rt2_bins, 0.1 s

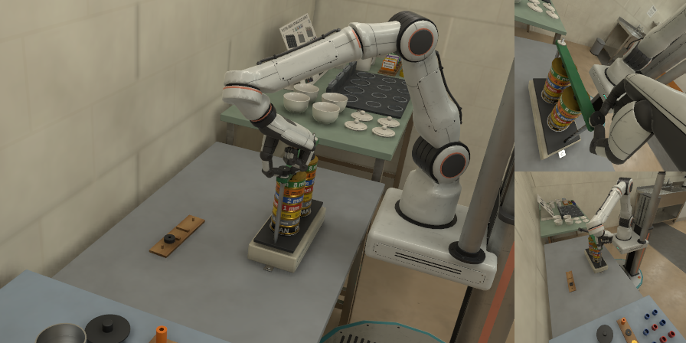R 412 224 1019, -3 -5 -100, -74 -68 6, 10, tips 22 45 154, 25 87 156, 9 64 89, -15 61 79, -31 59 72. Base. Camera 59 1488 1688, 29 -84 -45, -93 -37 9

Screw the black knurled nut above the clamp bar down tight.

0 128 128 128 128 128 124 255 128 128 128 128 128 128 128 128 128 128 128 128 128 128 128 128 128 128
